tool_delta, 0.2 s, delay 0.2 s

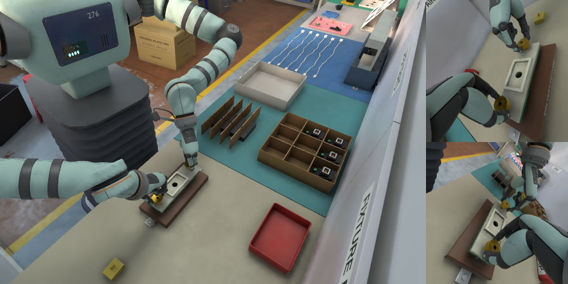R -128 586 373, -1 100 -2, 68 1 73, 11, tips 15 23 104, 13 57 105, 6 37 54. L -51 585 490, -1 100 0, -39 -1 92, 11, tips 12 -23 104, 12 -56 105, 5 -37 55. Base. Camera 657, 2 71 71, 100 -3 0

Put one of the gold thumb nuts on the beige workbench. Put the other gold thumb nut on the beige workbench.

R499500496498500432489t500514496i502485496m500501498 L500499497501499432489t502485495i502515495m500499497 B500500500
